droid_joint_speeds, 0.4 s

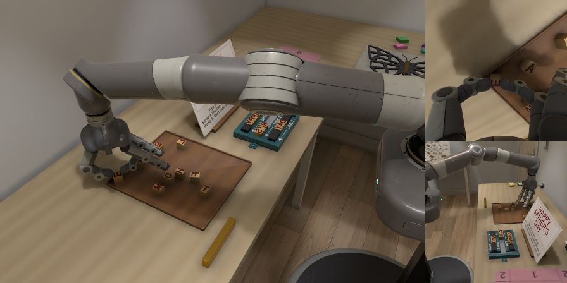R joints -31 74 -50 47 20 92 108, 775 156 30, -4 -4 -100, -76 -64 6, 17, tips 0 -22 158, 30 121 160, 0 18 160, -30 122 159. Torso joints 694. Camera 294 713 697, 28 -73 -63, -93 -36 0

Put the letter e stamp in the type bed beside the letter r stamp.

[0.00, -0.02, 0.00, 0.00, -0.01, 0.02, -0.01, 0.99, 0.000, 0.006, 0.000, 0.000, -0.010, 0.007, 0.000, -0.004, 0.001, 0.000, -0.008, 0.006, 0.000]
